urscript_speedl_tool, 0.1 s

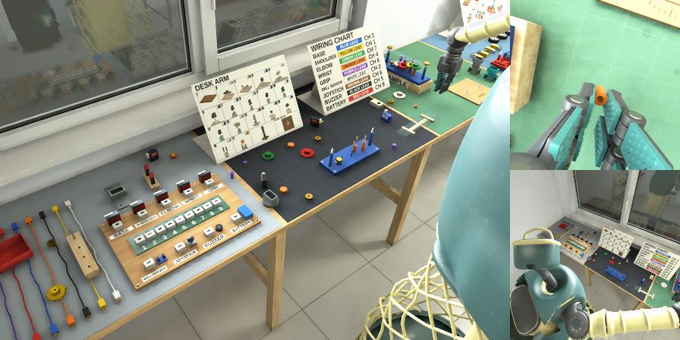R 830 951 1626, 0 100 1, 59 1 -81, 12. Base. Camera 1017, 0 66 75, 100 0 0

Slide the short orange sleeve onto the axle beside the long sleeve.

speedl(in_tool([-0.113, 0.016, -0.203, 0.00, 0.00, 0.00]), a=5)
rq_move(237)
set_base([0.000, 0.000, 0.00])
